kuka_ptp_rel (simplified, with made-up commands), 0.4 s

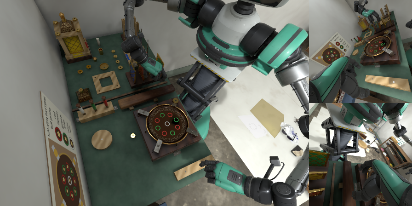R joints 97 62 -97 113 125 -75 -81, 357 -153 168, 0 0 -100, -57 82 0, 66, tips 15 6 124, 24 88 125, 6 87 125, -10 40 66, -21 39 59. L joints 61 65 -50 79 119 -77 -71, 516 320 178, 5 -18 -98, -24 95 -18, 48, tips 15 -4 125, 15 -89 125, 6 -44 74, -9 -40 66, -21 -39 59. Torso joints 263. Base. Camera 755 188 805, -40 -31 -86, -71 70 8

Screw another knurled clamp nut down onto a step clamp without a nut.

R: PTP_REL {A1 0.18, A2 11.67, A3 0.15, A4 -3.69, A5 0.85, A6 -8.18, A7 -10.38}
R: GRIP(66.3)
L: PTP_REL {A1 0.09, A2 0.11, A3 0.07, A4 0.14, A5 0.05, A6 -0.06, A7 0.10}
L: GRIP(47.2)
SET_torso({t1 -1.0})
